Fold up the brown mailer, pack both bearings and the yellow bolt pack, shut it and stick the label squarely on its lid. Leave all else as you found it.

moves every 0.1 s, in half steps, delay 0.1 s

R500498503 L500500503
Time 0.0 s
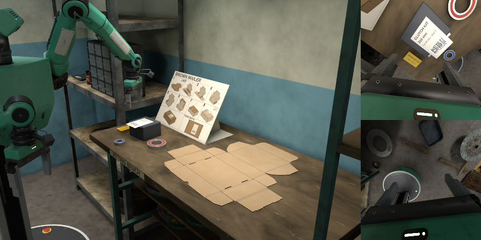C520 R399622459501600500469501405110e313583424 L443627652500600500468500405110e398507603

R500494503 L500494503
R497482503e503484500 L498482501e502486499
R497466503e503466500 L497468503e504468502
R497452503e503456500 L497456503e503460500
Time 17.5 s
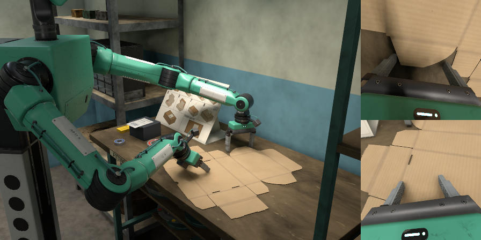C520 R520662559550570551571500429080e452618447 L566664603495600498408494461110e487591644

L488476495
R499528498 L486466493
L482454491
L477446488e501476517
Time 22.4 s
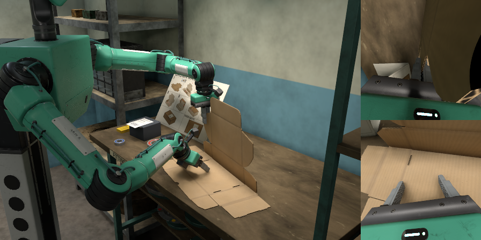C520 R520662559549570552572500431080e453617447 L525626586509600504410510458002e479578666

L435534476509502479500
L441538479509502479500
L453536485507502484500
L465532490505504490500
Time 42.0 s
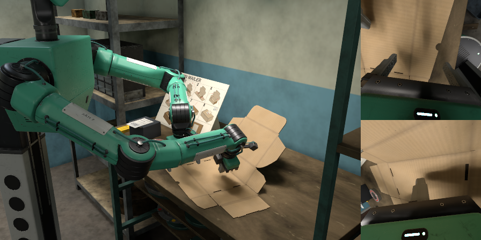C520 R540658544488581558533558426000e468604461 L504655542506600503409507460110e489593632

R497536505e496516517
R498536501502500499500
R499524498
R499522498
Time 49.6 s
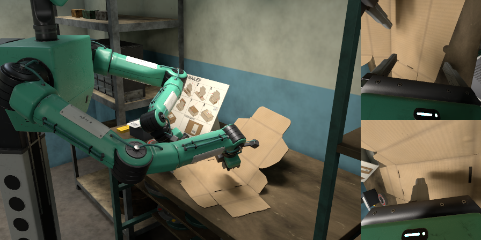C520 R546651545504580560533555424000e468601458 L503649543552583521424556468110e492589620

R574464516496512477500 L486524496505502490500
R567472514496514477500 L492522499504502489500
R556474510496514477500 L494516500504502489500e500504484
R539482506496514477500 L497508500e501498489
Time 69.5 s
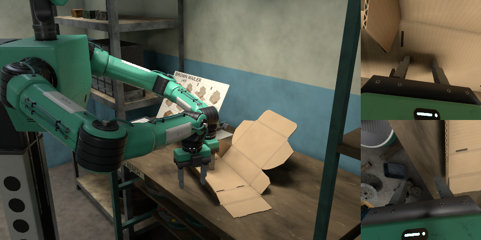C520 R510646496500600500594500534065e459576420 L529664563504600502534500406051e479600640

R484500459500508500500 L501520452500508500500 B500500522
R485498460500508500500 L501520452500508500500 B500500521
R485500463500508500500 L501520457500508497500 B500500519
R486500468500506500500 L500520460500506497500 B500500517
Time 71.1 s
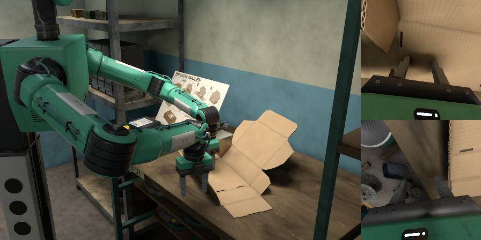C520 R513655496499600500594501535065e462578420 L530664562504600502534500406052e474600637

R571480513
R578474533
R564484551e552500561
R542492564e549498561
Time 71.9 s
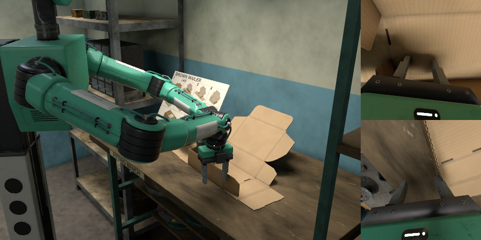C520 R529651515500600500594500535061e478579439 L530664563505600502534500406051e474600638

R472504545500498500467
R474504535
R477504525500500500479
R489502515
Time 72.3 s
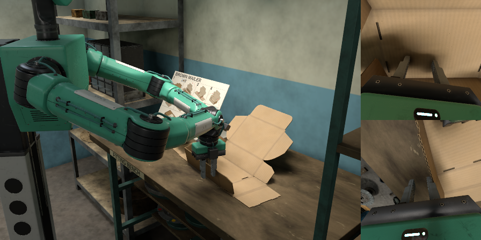C520 R524652523500600499594500535008e480580443 L529664563505600502534500406052e474600638

R504500507
hold
R501498502500500500528
R502496499
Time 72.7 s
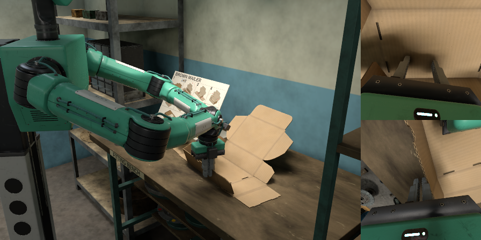C520 R525652524500600500594501535017e480581444 L530664563505600502534500406052e474600638

R505492493500500500533
R521482475
R539472459
R541464462502506499500
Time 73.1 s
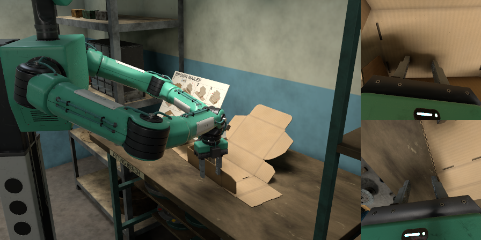C520 R530649519499600500594501535050e479579442 L530664563505600502534500406052e474600638

R538462470503514500500
R543466477507534502500
R553472482510554502460
R559484489513562502460e508498512
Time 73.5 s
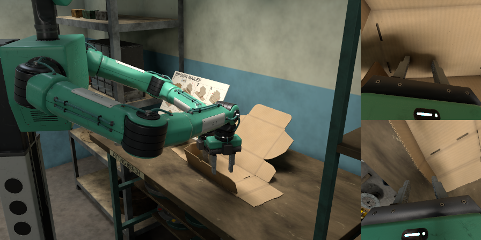C520 R540642513499600505599501511047e479577440 L530664563505600502534500406052e474600638

R563494494513562502460
R567500498513562502475
R564502501513562502500
R565504503514562501500
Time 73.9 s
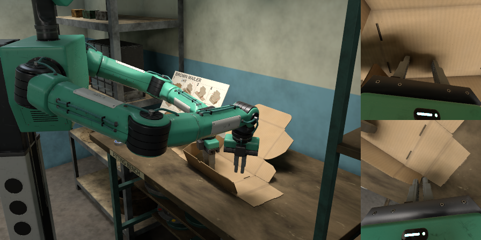C520 R555642512500599515593505465010e481578445 L530664563505600502534500406052e474600638

R565506503514562501500
R565506503513562502500
R565506503513564502500e520506546
R566506504514564501500
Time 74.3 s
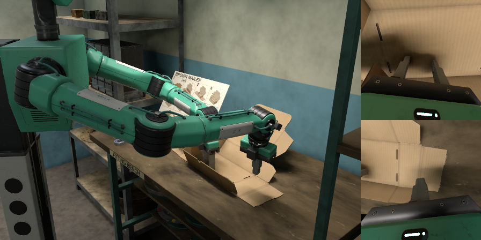C520 R570644512507597524566514426000e485581453 L530664563505600502534500406052e474600638

R564504504513562500500
R554504502511562501500
R541502502511558501500
R521500503508536501500
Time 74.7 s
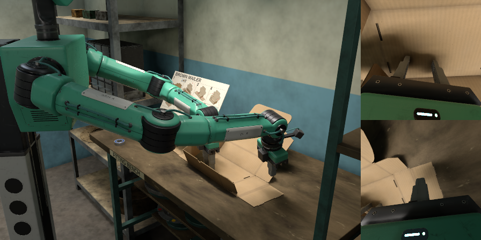C520 R583645513518594528523524406000e487582460 L530664563505600502534500406052e474600638

hold
hold
R498498501499500498500
R498498501
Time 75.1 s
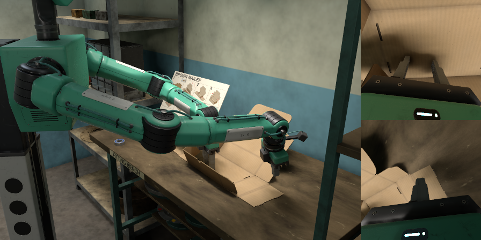C520 R583645513519594528521524405000e487583460 L530664563505600502534500406052e474600638

hold
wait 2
R494496502
hold
R494496502
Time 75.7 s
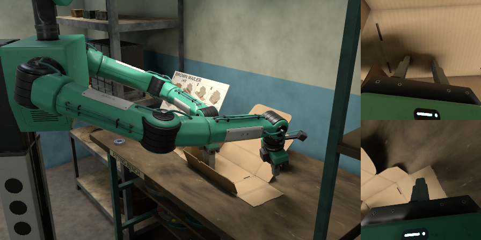C520 R583645513519594528521524405000e487583460 L530664563505600502534500406052e474600638

hold
hold
hold
L498486501
L496474498500498500528
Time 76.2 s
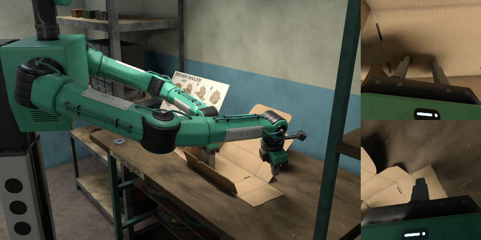C520 R583645513519594528521524405000e487583459 L530663563505600502534500406052e474599638

L490478479500488500500
L482490460500478500500
L481498453500474500500
L485500463500474500500
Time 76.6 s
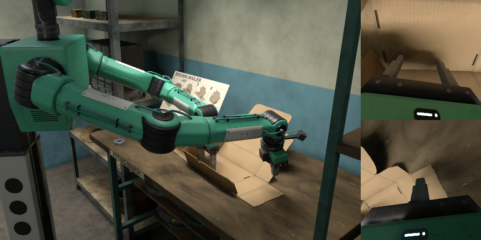C520 R583645513519594528521524405000e487583459 L527661555504600502547500412080e475600633

L486504478500484500500
R494496500 L487506490
R475486492 L486504496
R452476480500496500500e479492444 L486500496499504498500
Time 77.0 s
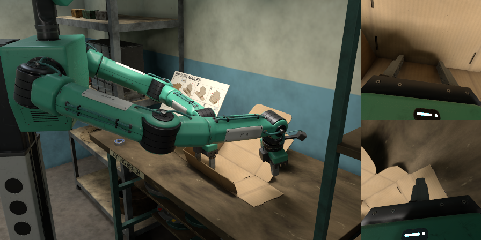C520 R581644512519594528521524405000e486582456 L525662552504600503553500415080e475602630

R434470472496478498500e477486436 L481498490499508498500
R427468470490460498500e476482441 L474498485500508500500
R421472472489450499500e476482447 L469498482500510500500
R420478476489448499540 L466498482500512500500
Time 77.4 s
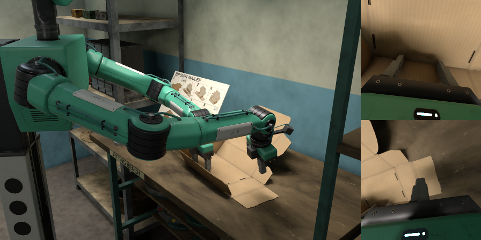C520 R566638506514595526544518412000e479578441 L520662549504600502548500412080e474603630

R418486478490446498540 L465500483500512500500e502498493
R417490479490446498540 L466498482500510500500
R412496480489448499540 L470496483500510500500
R412498483489448499500 L473498486500508500500
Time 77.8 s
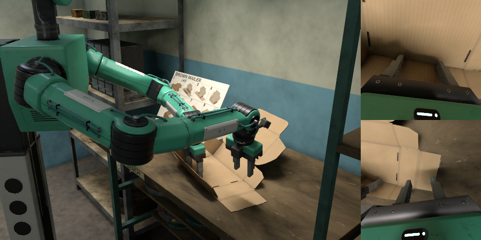C520 R548636501507597523575510435064e471577429 L513662544505600502540500408080e474603629

R413500484489446499500 L481500493500506500500
R415500483489446499500 L488498495
R415500483487448498500e473486468 L498492501
R413500484487448498500 L509486511500502500472
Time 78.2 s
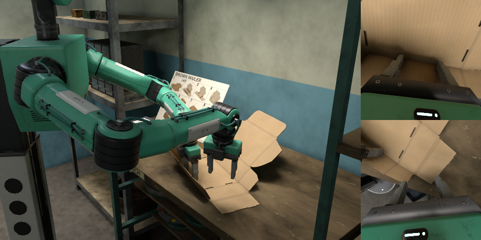C520 R530637497501599515595504468065e464575421 L511662543505600502538500407080e474603628

R413502484489448499500 L519488529
R413508487489448499500 L523494543
R420520495490448498500 L530498554
R426530502490448498500 L531498558
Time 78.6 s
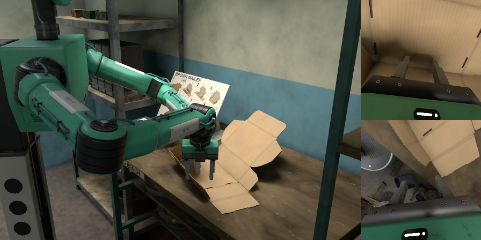C520 R510640494499600506599500511065e457574415 L517660553505600502537500407052e474601634

R446534507489450499500 L526498549
R467530510489452499500 L520500536
R484518509493470498500 L510510518
L501522507
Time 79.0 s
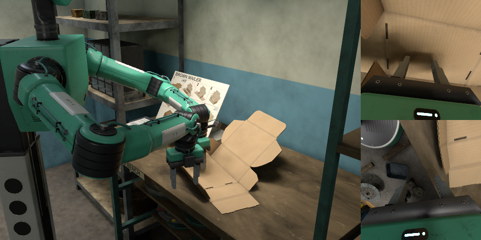C520 R504646495500600500592500538065e458576415 L521661559505600502537500407052e473601639

R497498500 L496524501
L498518501e500502494
L498510501
hold
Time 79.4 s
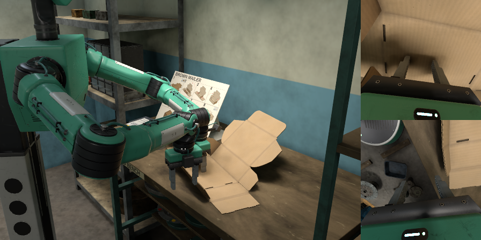C520 R504645495500600500592500538065e457576415 L521664559505600502537500407051e473601638

hold
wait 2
R501498502
hold
hold
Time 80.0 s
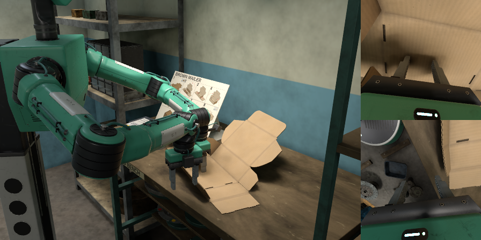C520 R504646495500600500593500538065e458576415 L521664559505600502537500407051e473601638

hold
R492522512e511502509
R487544522e514518517
R486552527e515528521
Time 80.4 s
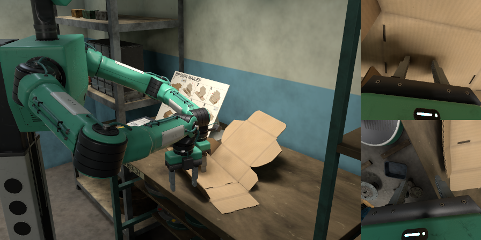C520 R503652498500600500593500538065e459577417 L521664559505600502537500407051e473602638

R492544525500502500500
R531508521
R572472520
R581466534
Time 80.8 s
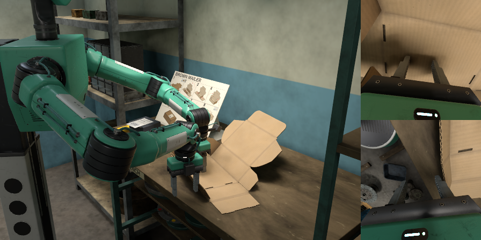C520 R510653502500600500593500537065e464580423 L521664559505600502537500407051e473601638

R567478551
R546488566
R524494572e545502559
R502498567
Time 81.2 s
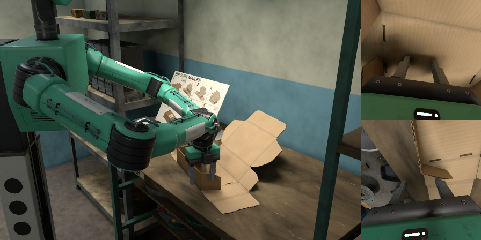C520 R520651514499600500593501537065e475580435 L521664559505600502537500407051e473601638

R487502558500500497485
R477504551 L497510503500500500500
R472504542500500500473
R475504532
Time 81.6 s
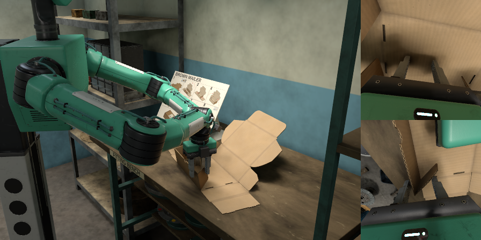C520 R516651525500600499593500537030e478582441 L521664559504600502537500407051e473602638

R479504525500500500479
R490502516
R502500512
R502500509
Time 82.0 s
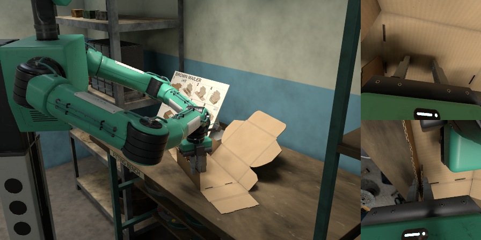C520 R515652528501600499593500536010e479583444 L521664559504600502537500407051e473602639

R499500508501498502525 L498510501
R498498504
R503492497501498502537
R523482475
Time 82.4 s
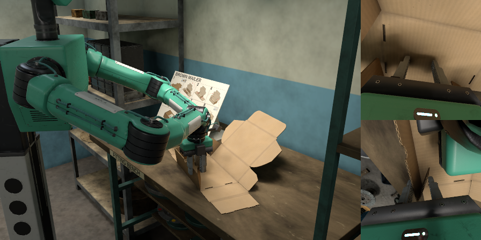C520 R516651528500600499593500537051e480583444 L521664559504600502537500407051e473602638

R540472458 L498506501
R544466460503506500497 L498490501
R541464471503514500500 L498474504
R544464478507534502500e500484494 L496470514
